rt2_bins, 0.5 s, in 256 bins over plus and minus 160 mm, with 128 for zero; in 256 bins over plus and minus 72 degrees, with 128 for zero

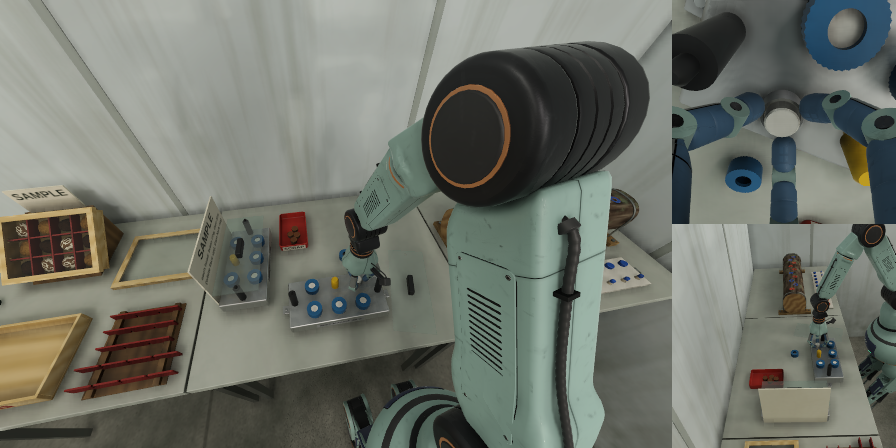R 358 43 885, -1 1 -100, 12 99 0, 28, tips 0 -23 146, 18 10 146, -19 11 146. Base. Camera 48 190 1519, 63 -17 -75, -25 -97 0

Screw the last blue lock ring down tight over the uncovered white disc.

0 132 128 142 128 128 126 185 128 123 128 134 132 128 123 131 128 128 128 128
